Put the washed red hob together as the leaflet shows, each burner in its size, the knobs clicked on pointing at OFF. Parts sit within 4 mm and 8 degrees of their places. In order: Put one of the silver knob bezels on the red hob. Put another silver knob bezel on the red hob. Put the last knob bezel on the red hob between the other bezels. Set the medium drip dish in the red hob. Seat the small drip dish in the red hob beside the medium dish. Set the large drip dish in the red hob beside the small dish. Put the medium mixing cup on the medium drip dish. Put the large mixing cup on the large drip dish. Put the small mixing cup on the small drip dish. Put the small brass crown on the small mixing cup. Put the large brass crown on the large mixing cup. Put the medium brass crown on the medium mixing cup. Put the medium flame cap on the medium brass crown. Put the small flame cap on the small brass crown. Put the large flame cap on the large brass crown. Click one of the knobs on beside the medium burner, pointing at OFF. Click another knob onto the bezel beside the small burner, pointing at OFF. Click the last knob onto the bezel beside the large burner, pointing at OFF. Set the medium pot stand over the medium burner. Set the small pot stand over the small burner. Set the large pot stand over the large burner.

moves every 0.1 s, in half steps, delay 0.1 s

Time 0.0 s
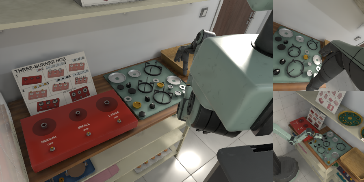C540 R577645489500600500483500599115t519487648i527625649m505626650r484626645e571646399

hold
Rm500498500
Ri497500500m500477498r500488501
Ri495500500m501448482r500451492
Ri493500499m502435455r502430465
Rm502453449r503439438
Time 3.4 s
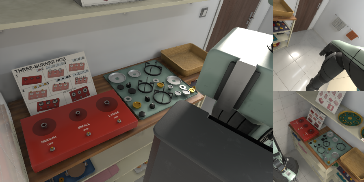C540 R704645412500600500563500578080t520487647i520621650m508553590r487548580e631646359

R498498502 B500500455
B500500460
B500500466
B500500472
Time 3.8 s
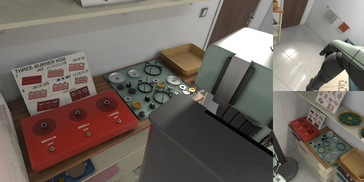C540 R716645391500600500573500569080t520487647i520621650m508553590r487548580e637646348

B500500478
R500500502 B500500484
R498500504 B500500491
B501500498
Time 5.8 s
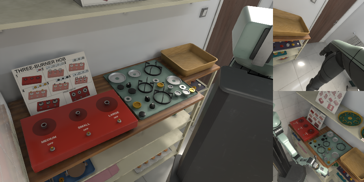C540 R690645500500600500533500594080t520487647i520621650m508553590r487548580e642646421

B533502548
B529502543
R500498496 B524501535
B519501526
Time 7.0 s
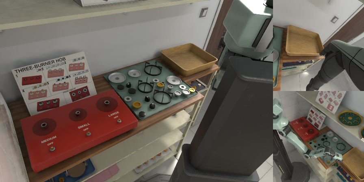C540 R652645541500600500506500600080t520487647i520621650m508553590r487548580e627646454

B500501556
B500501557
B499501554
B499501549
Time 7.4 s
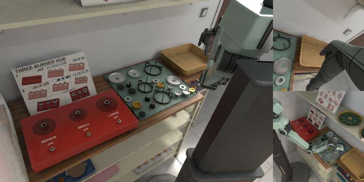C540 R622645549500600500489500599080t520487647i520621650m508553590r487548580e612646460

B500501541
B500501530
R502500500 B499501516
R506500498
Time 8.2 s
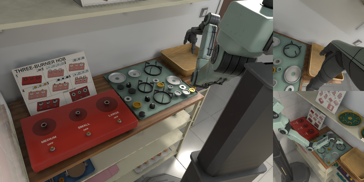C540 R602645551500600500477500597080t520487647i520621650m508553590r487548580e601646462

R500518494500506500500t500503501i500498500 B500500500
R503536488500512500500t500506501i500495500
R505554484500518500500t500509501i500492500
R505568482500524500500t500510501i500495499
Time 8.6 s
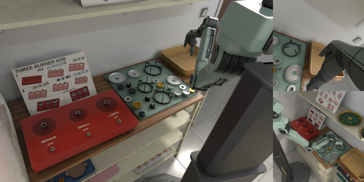C540 R602650550500600500484500599072t520491649i520613652m508553590r487548580e600649459

R505582480500528500500t500510500
R505588476500530500500t500511500i500496499
R507590474500530498500t500510499i500493499
R507588476500530498500t500509498i500490495
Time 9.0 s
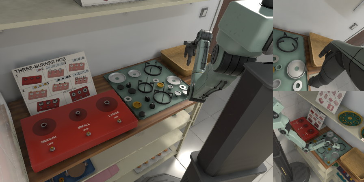C540 R603669545499600500506500600056t520505649i520608650m508553590r487548580e596659446

R507588476500530500500t500509493i500490490
R507590476502530500500t501511485
R507590476502530498500t500507489i500496492
R507588476500528498500t500501496i501496492
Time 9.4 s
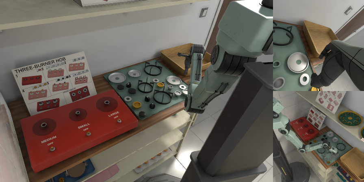C540 R605689539500600500529500596036t521519639i520596641m508553590r487548580e592666433

R505582478500526500500t501501496
R505574480500524500500t501501496
R505560484500520500500
R501544488500514500500
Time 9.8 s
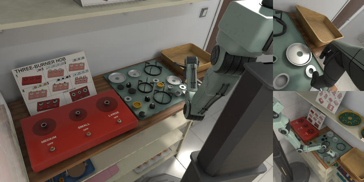C540 R606707534500600500547501588033t521520633i521592634m508553590r487548580e589670423

R500522494500508498500
hold
hold
R502514500
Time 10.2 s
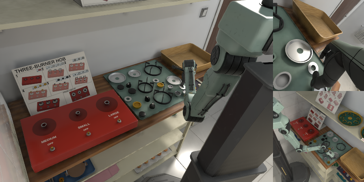C540 R607711533500600500552500586032t521520632i521592633m508553590r487548580e588670421

R504528500
R504534500
R502532502
R500528502
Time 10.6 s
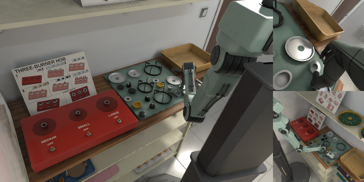C540 R607717533500600499552500586033t521520632i521592633m508553590r487548580e588671421

R500522500
R500516498
R500512500
R500510500
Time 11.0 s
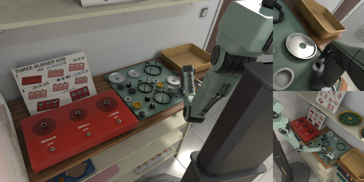C540 R607722533500600499552500586033t521520632i521592633m508553590r487548580e588671420

R500510500
R500514500
R500518500
hold
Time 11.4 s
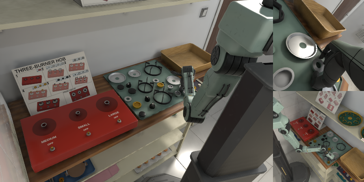C540 R607722534500600500552500586032t521521632i521591633m508553590r487548580e588671420

hold
R500508498t500500501i500501502
R500500498
R500498498
R500500498500500500500i499502501
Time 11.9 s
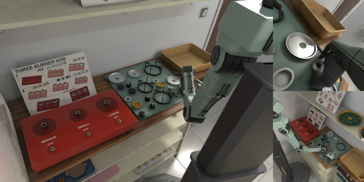C540 R607722534500600500552500586032t521521632i521591633m508553590r487548580e588671420

hold
R500500500
Rt501502497i501499498
Rt501505496i501495496
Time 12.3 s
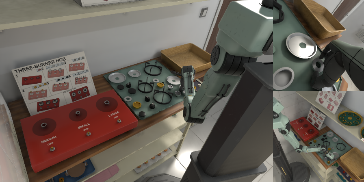C540 R607722533500600500552500586033t521521632i521592634m508553590r487548580e588671420

hold
Rt500503499i500496499
Ri501496500
Rt500501500i501495500
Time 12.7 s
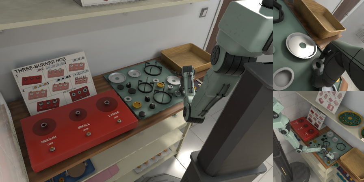C540 R607722533500600500552500586025t522525629i522587631m508553590r487548580e588671420

Rt500503500i500495500
Rt500501499i500499499
Rt500504499i500498499m500500498r500501498
Rt501506498i501495498m500499496r500500496
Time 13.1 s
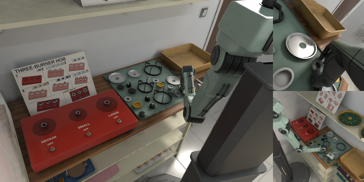C540 R607722534500600500552500586024t522525629i522585631m508553590r487548580e588671420

Rt501506498i501494498
Rt501507498i501493498m500500496r500500496
Rm500500496r500500496
Rm500500496
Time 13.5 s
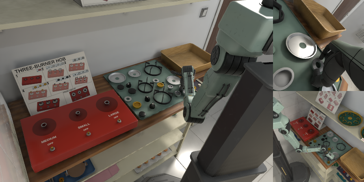C540 R607722534500600500552500586023t523526629i522585631m508552585r487548575e588671420

Rm500500496r500500497
R500498500t500506498m500500496r500501497
R498480498
R494460494500498500500m500500497r500501497
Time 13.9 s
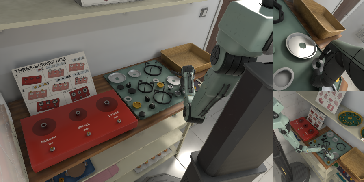C540 R607721533500600500552500586023t523526629i522585631m508552580r487549571e588671420

R475452479500494500500
R456452458500490500500m500501498r500501498
R439458441500486500500
R426462434498484500500m500502498r499502499
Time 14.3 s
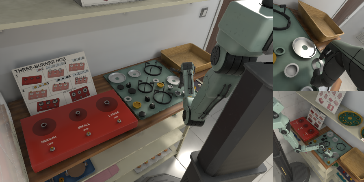C540 R600711527501600501547499588024t523526629i522585631m508553577r487550569e587672415

R422466430498482502500
R422468430498482502500
R422474428498482500500
R422480428498482500500
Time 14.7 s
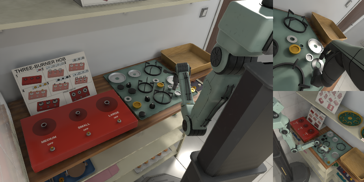C540 R583703512501600501535499594024t523526629i522585631m508554575r486552568e585674402

R420486426498480502500
R420490426498480502500
R420492426498482502500
R420492426498482502500
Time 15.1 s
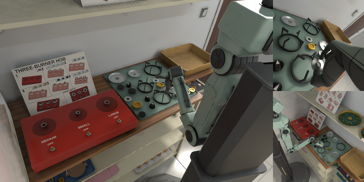C540 R566700495501600501521499598024t523526629i522585631m508554575r486552568e587675389

R420492426498482502500
R418490426498480502500
R418490426498480502500
R420492424498482502500
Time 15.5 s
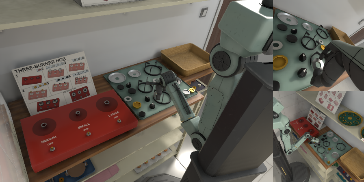C540 R548697479501600501507499600024t523526629i522585631m508554575r486552568e593674382

R420492424498482502500
R418490426498480502500
R420492426496480500500
R420492426496480500500
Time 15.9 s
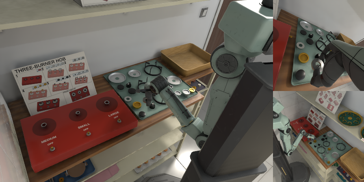C540 R530695462501600501493499600024t523526629i522585631m508554575r486552568e598673382

R418490426498480502500
R418490426498482502500
R418492426498482500500
R418492426498480500500
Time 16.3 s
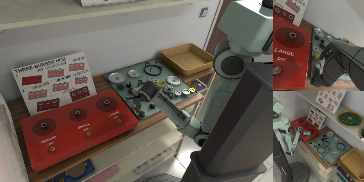C540 R513693446501600501480499598024t523526629i522585631m508554575r486552568e596674388

R424492432496482502500
R432492438496484502500
R447492451498488500500
R460494464498490500500
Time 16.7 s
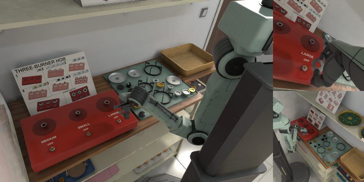C540 R497691431500600501467499595024t523526629i522585631m508554575r486552568e587675392

R479498479t499506498
hold
R500500500
hold
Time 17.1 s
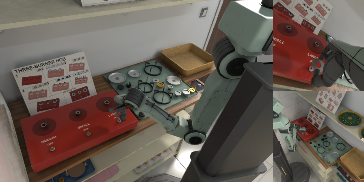C540 R493691428501600500464500593024t522526629i522585631m508554575r486552568e583675393

R500504500
R498524500
R498542500
R500550502
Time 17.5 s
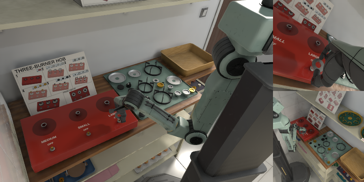C540 R493694428501600500464500593024t522526629i522585631m508554575r486552568e584675393

R500548500
R500536500
R500522500
R500512500
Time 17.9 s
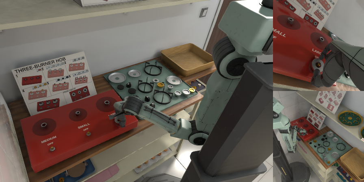C540 R493703428501600500464500593024t522526629i522585631m508554575r486552568e588675392

R500508500
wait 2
Rt500505498i501494498
R500500500t500502500i500498500
Rt500499500i500501500
hold
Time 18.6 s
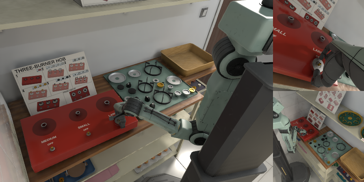C540 R493705428500600500464500593024t522526629i522585631m508554575r486552568e589675392

Rt500498500i500502500
R500496500t500498500i500503500m500499502r500499502
R504482506t499495504i499505503m500499507r500498506
R509470516500502500500t500496503i499505503r501497508
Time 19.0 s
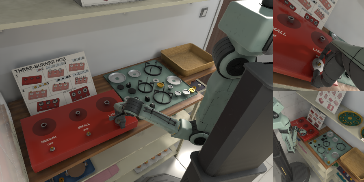C540 R493705428500600500464500593027t522524629i522587631m508554576r486552568e589675392

R520472539500506500500i499503502m500500507r501498508
R533480562500510500500t500499500m500500507r500499506
R542492578500512500500m500499506
R545500586502514500500m500499504r500500502
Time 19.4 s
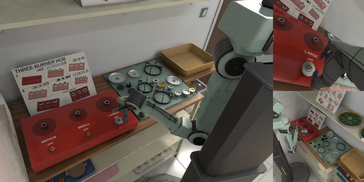C540 R497699436500600499468501595033t521520632i521592634m508553585r487548578e589675392

R547504590502514500500m500500502
R549504589502514500500m500500501
R549504589502514498500
R547504590502514498500
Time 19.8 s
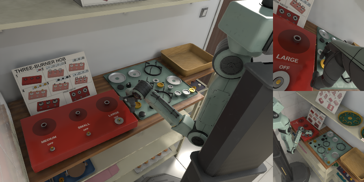C540 R508699456500600499478501598033t521520632i521592634m508553589r487548580e589675391

R547504590502514500500
R547504590502514500500
R547504590504514500500
R547506590502514500500
